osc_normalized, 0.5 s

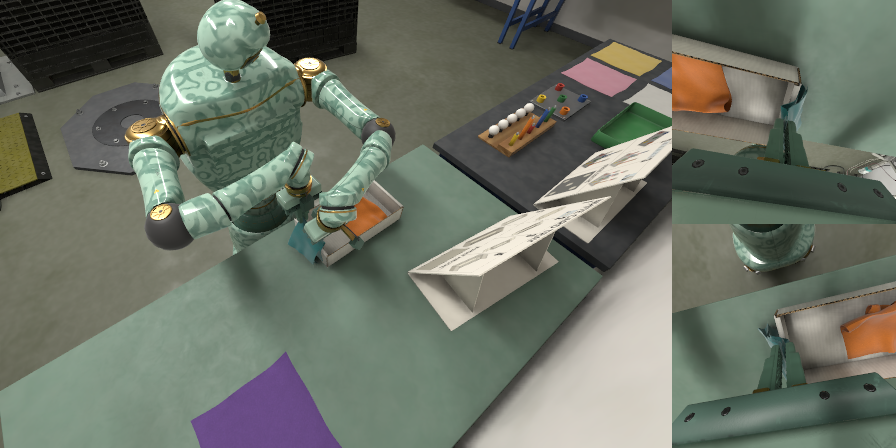R 412 -12 114, 0 -2 -100, 1 100 -2, 8. L 494 -9 114, -33 -3 -94, 1 -100 3, 4. Base. Camera 872 -249 818, -45 35 -82, 61 79 0

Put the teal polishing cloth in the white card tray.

[0.004, 0.224, -0.044, -0.086, 0.002, -0.002, 0.85, 0.002, 0.223, -0.042, -0.073, 0.004, 0.000, 1.00, 0.000, 0.000, 0.000]
